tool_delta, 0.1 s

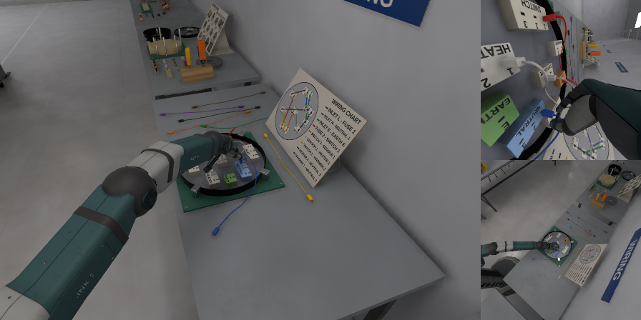R -2 678 831, 63 75 22, -34 1 94, 7, tips 14 31 124, 16 62 125, 6 44 68. Base. Camera 766, 0 65 76, 100 0 0

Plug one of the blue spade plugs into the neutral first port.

R500500501500500500499t501502500i500497500m500499505 B500500500
